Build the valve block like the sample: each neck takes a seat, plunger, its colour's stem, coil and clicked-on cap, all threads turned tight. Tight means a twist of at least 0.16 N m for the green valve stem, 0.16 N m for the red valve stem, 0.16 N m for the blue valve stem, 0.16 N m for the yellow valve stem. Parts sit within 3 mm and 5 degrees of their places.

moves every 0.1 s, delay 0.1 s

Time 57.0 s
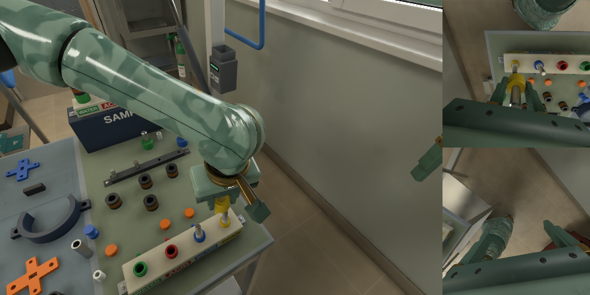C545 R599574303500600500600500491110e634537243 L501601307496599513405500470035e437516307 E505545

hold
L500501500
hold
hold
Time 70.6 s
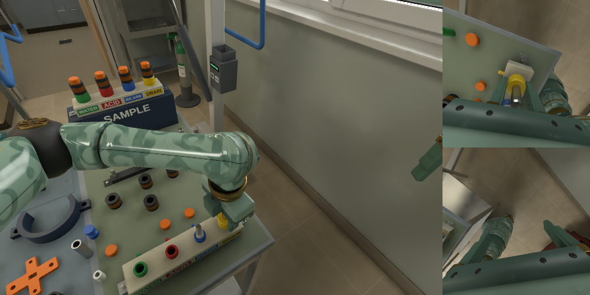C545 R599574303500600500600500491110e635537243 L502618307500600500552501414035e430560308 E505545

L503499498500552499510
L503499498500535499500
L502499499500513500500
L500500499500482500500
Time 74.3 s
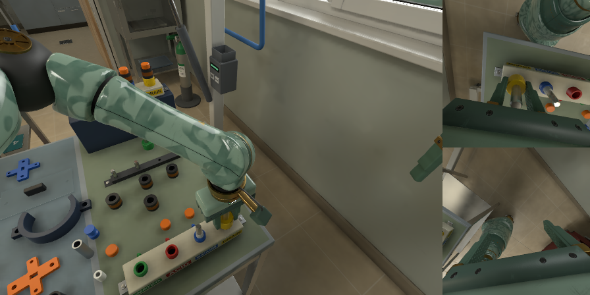C545 R599575303500600500600500491110e635537243 L502618307501600500412501452035e438530310 E505545

hold
L501500500500523500500
L501500500500545500500
L501500500500554500500
L501499500500555500500
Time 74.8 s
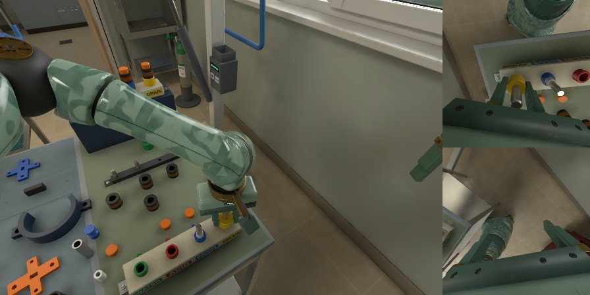C545 R599575303500600500600500491110e635537243 L502618307500600500400500492035e437532310 E505545

L501499500500555499500
L501499499500555499500
L502499499500555499500
L502499499500555499500
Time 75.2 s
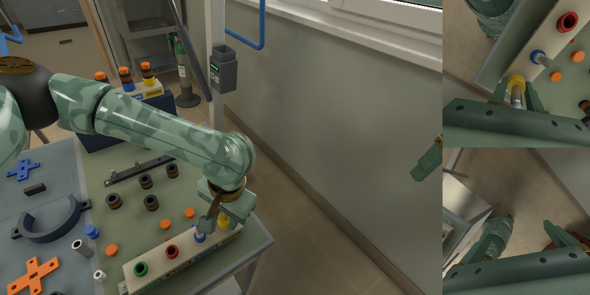C545 R599575303500600500600500491110e635538243 L502618307500600500425500566035e434538311 E505545

L502499499500556499500
L502499499500555499500
L502499499500555499500
L503499499499556499500
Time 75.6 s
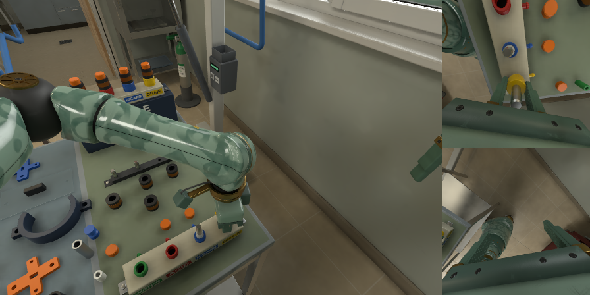C545 R599575303500600500600500491110e635537243 L502618307500600500496500600035e433543310 E505545

L503499498499555499500e496517499
L502499498500554499500
L502499498500555499500
L502499498499556499500
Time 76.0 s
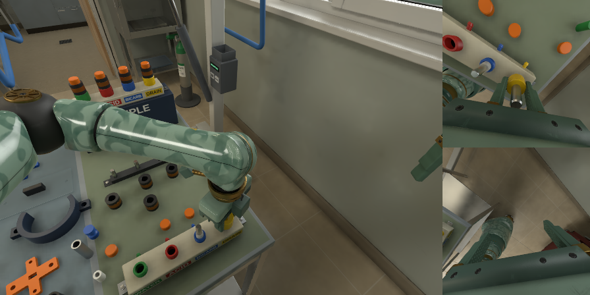C545 R599574303500600500600500491110e635537243 L502618306500600500569500572035e431549310 E505545

L502499498499555499500
L503499498500555499500
L503499498500555499500
L503499498500555499500
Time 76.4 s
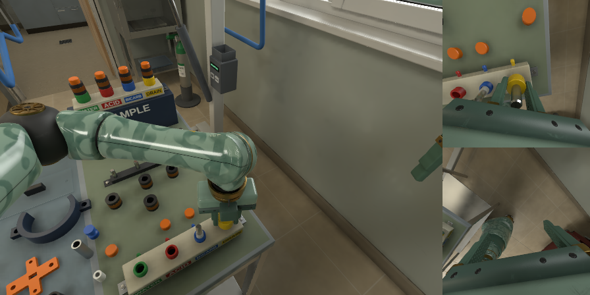C545 R599574303500600500600500491110e635537243 L502618307500600500600500499035e431554309 E505545

L503499498500555499500
L503499498500556499500
L503499498500556499500
L503499498500555499500e500516495
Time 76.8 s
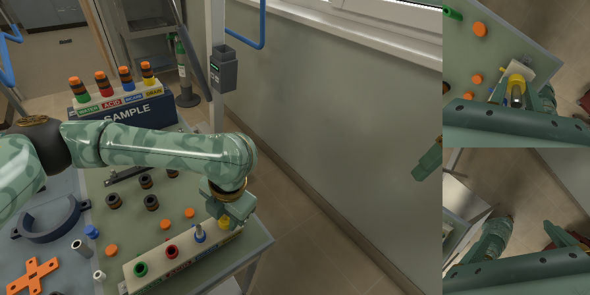C545 R599574303500600500600500491110e635537243 L502618307499600500569501427035e430558308 E505545

L503498498500555499500
L503498498500552499510
L503498498500535499500
L503498498499513499500
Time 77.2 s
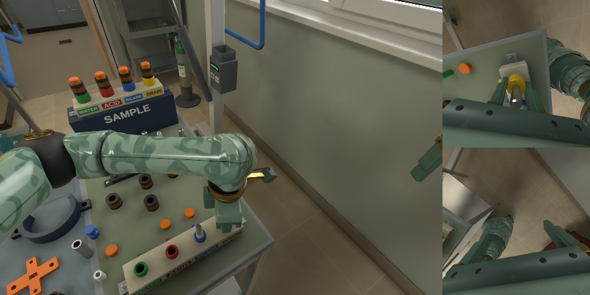C545 R599574303500600500600500491110e635537243 L502618306500600500500500400045e430564306 E505545

L501500499499482500500
L500501500500458500500
L499500500500447500500
L499499500500445500500e499490503
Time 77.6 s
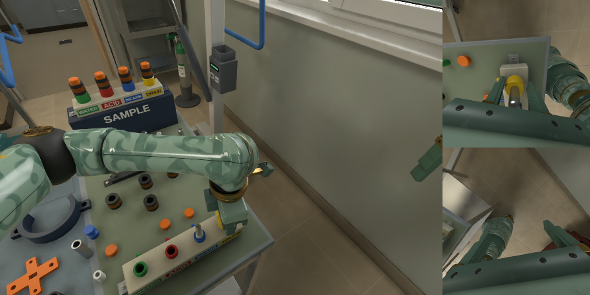C545 R599574303500600500600500491110e635537243 L502618306500600500534500406045e431563307 E505545

L500499500500445500500
L500500499500445500500
L500499499500446500500
L499499499499445500500
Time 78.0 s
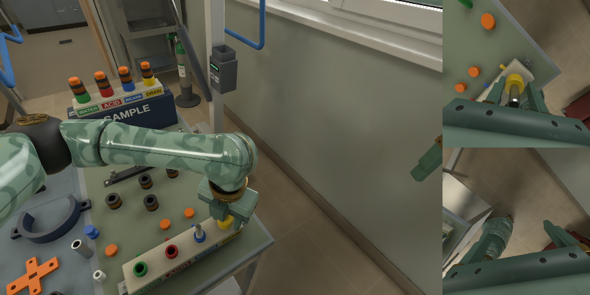C545 R599574303500600500600500491110e635537243 L502618306501600500592500461045e430558308 E505545

L499500500499445500500
L499500500500445501500
L500500500500445501500e502490502
L500499499500445500500
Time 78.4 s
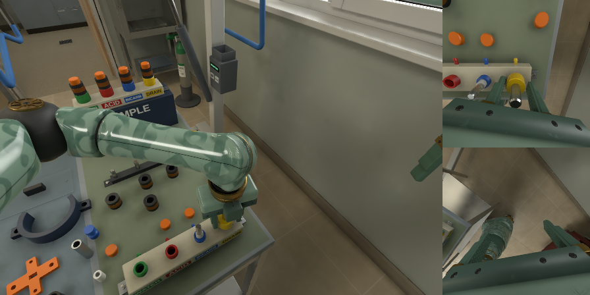C545 R599574303500600500600500491110e635537243 L502618306500600500592500540045e431552309 E505545

L500499500500445500500
L500499500499445500500
L500500500499445500500
L499500499500445500500
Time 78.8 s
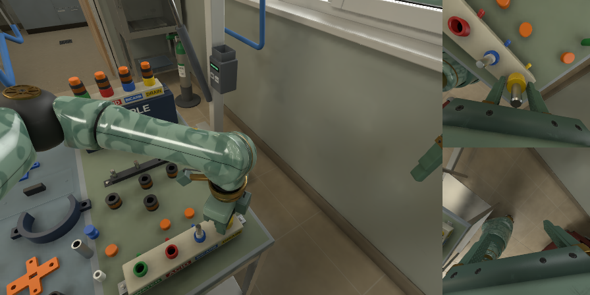C545 R599574303500600500600500491110e635537243 L502618307501600500533500594045e432547310 E505545

L499499499500446501500
L500499500500446500500e503490501
L500500500500445500500
L499500500500444500500
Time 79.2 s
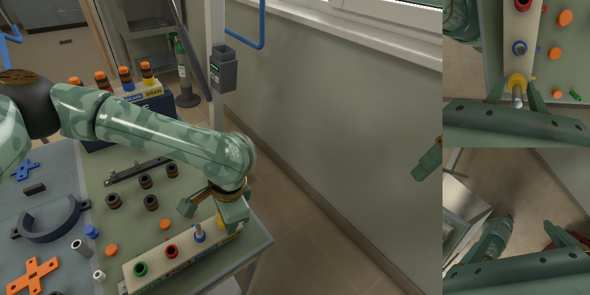C545 R599574303500600500600500491110e635537243 L502618306501600500455500589045e433542311 E505545

L499499499500445500500
L500499499499445500500
L500499500499446500500
L500500500500445500500
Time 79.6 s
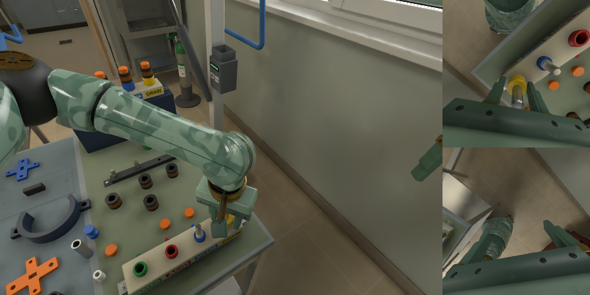C545 R599574303500600500600500491110e635537243 L502618306501600500404501528045e435536311 E505545

L500500500500445500500e505489499
L500499500500449500500
L499499500500468500500
L499500499500488500500
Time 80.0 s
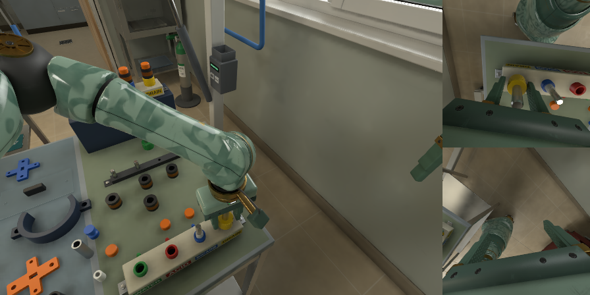C545 R599574303500600500600500491110e635537243 L502618307501600500411501455045e437531310 E505545

hold
L500499499500501500480
hold
hold
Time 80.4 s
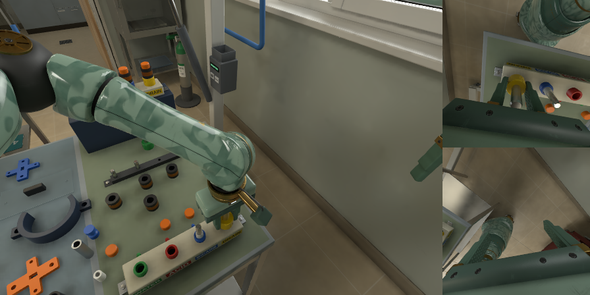C545 R599574303500600500600500491110e635537243 L502618306501600500413501451034e438530310 E505545

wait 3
L501499500500522500500
L501499500500544500500
L501499500500553500500
L501499500500555500500
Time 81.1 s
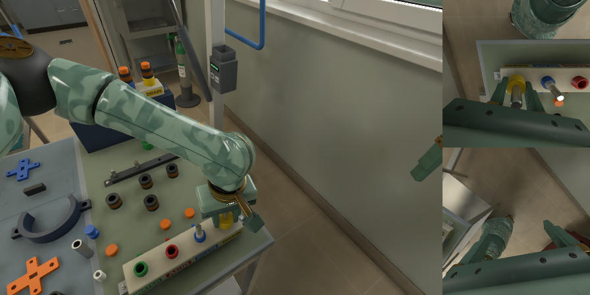C545 R599574303500600500600500492110e635537243 L502618306500600500402500480034e437532310 E505545

L501499499500555499500
L501499499500555499500
L502499499500555499500
L502499499500555499500
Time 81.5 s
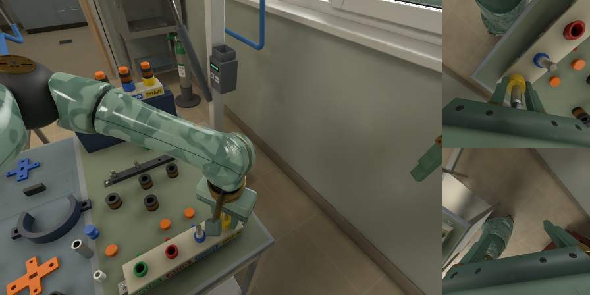C545 R599574303500600500600500491110e635537243 L502619306500600500417500556034e434538311 E505545

L502499499500555499500
L502499499500554499500
L502499499500555499500
L503499499500555499500
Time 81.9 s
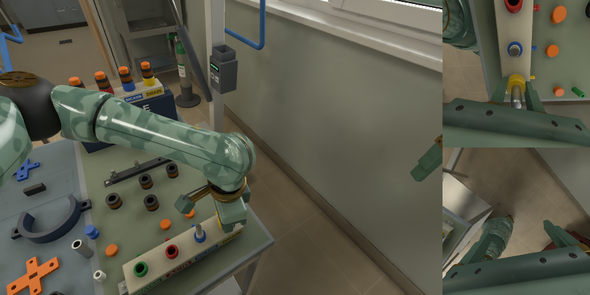C545 R599574303500600500600500491110e635537243 L502619307500600500482500598034e433543310 E505545

L503499498499555499500
L503499498499555499500
L503499498499555499500
L503499498499554499500
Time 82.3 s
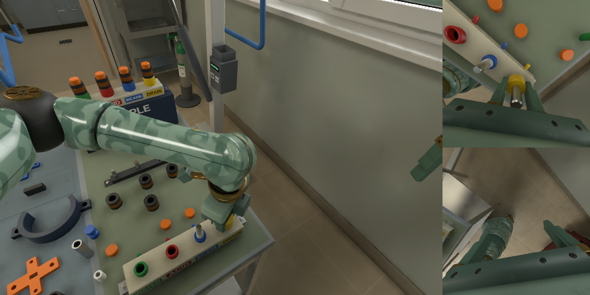C545 R599574303500600500600500491110e635537243 L502619307500600500560500580034e432548310 E505545

L503499498499554499500e498516498
L503499498499555499500
L503499498499555499500
L503499498499555499500
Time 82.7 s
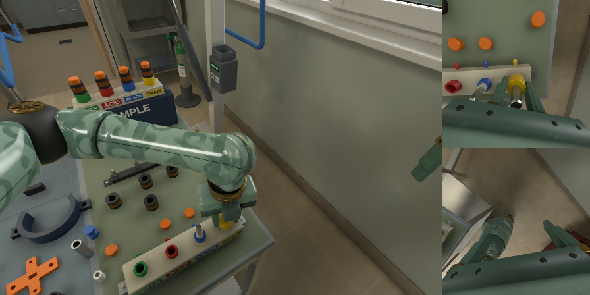C545 R599574303500600500600500491110e635537243 L502618307500600500599500514034e431554309 E505545

L503499498499554499500
L503498498499554499500
L503498498499555499500
L503498498500555499500
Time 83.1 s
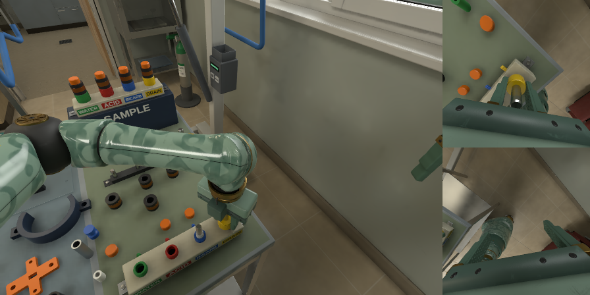C545 R599574303500600500600500491110e635537243 L502619307500600500579500438034e430559308 E505545

L503498498500555499500
L503498498500551500511e501514495
L503498498500534500500
L501499499500512500500
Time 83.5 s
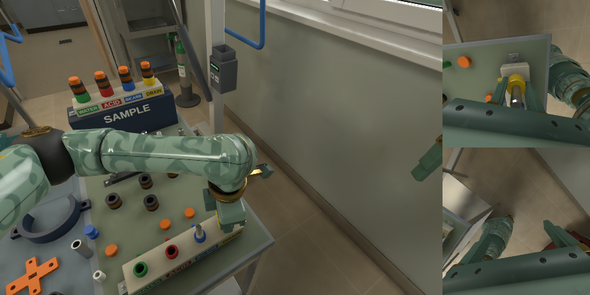C545 R599574303500600500600500491110e635537243 L502619306500600500512500401045e430564306 E505545

L499500500499482500500
L499500500499458500500
L500500500500447500500
L500500499500447500500
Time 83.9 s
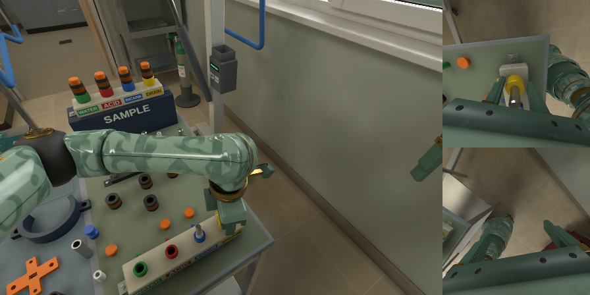C545 R599574303500600500600500491110e635537243 L502619306500600500530500405045e430563307 E505545

L499499500500446500500
L499499500500445500500
L500500500500445500500e501491503
L500500499500447500500
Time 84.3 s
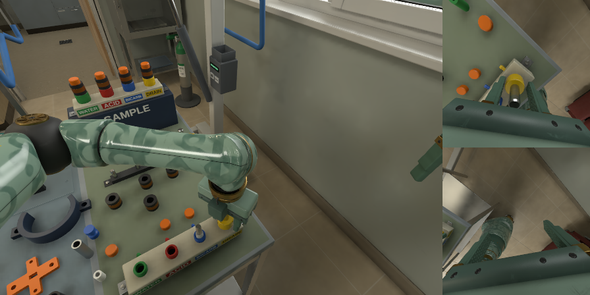C545 R599574303500600500600500491110e635537243 L502619307501600500590499456045e430557308 E505545

L499500499499446501500
L499499500499445501500
L500499500500445500500
L500499499500446500500
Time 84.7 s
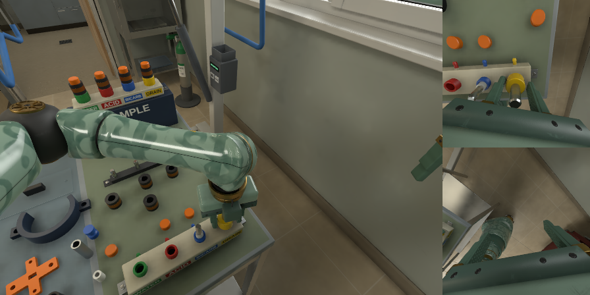C545 R599574303500600500600500491110e635537243 L502618306500600500594500534045e431552309 E505545

L500499499500446500500e502491501
L500500500500446500500
L499500500500447500500
L499500500499446500500
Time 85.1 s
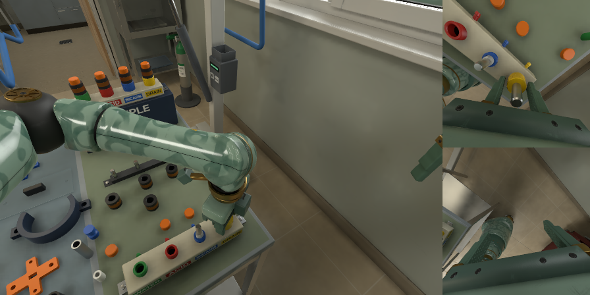C545 R599574303500600500600500491110e635537243 L502618306501600500540499592045e432548310 E505545

L500499500499445500500
L500499500500446501500
L500499499500446501500
L499500499500446500500
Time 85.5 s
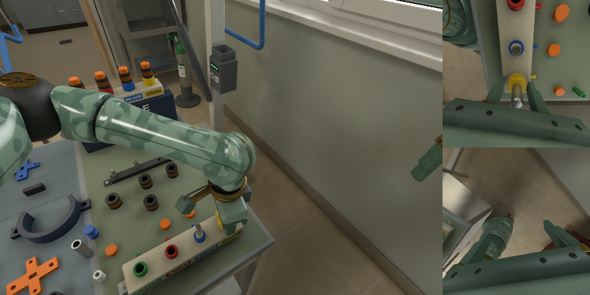C545 R599574303500600500600500491110e635537243 L502618306501600500462500593045e433542311 E505545

L499500500500446500500
L499499500500445500500e503490500
L500499500500446500500
L500500499500446500500
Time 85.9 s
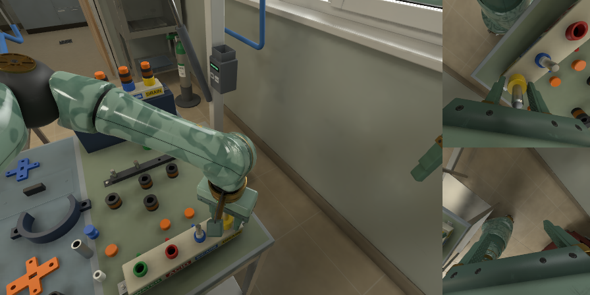C545 R599574303500600500600500491110e635537243 L502618307500600500407500537045e435536311 E505545

L500499500500446500500
L499499500500449500500
L499500500500468500500
L500500499500489500500
